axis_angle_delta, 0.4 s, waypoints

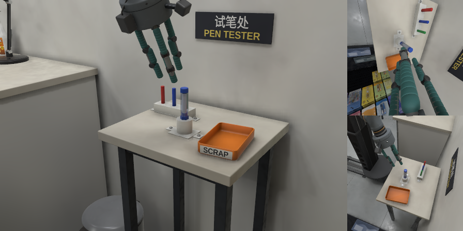R 501 -395 184, 42 -3 -91, 59 77 25, 44. Camera -110 -878 362, 74 57 -35, 61 -79 -2

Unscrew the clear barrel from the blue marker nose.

position: 5.7 0.4 -3.3; rotation: 0.06 0.99 0.13 25.8
